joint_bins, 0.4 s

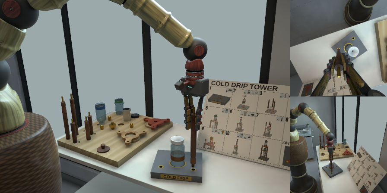R joints 36 34 22 73 0 50 -36, 583 -404 1025, 0 0 -100, 0 100 0, 20. Torso joints 338. Base. Camera -122 -916 1403, 64 71 -29, 73 -68 -4

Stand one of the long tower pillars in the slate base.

128 132 130 127 128 124 128 19 128 128 128 128
